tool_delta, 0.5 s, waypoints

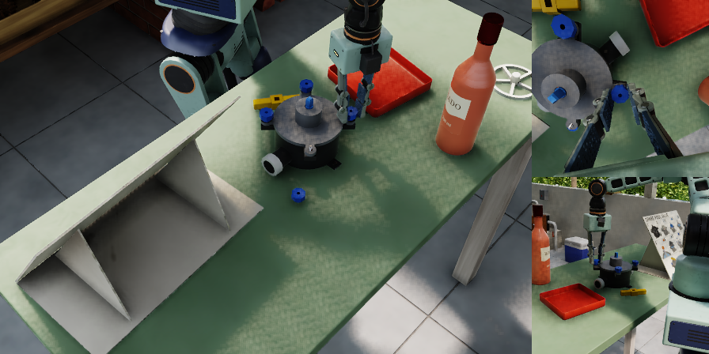R 165 887 919, 0 100 -1, 92 0 39, 26. Camera 992, 0 77 64, 100 0 0

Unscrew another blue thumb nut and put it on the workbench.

R501503500499500600510
